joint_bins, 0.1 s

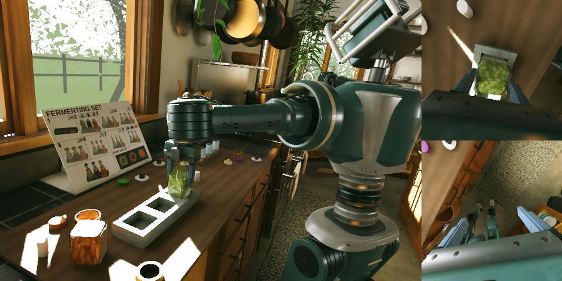R joints 104 55 -88 123 -76 97 -111, 364 -202 254, 0 0 -100, 0 -100 0, 110. L joints 95 98 -107 121 -97 80 -28, 304 442 101, 0 1 -100, -78 -63 -1, 66. Torso joints 506. Base. Camera -447 734 476, 85 -44 -28, -43 -90 11

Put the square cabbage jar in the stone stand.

128 128 128 128 128 128 128 255 127 128 127 127 127 126 128 129 128 128 128 128
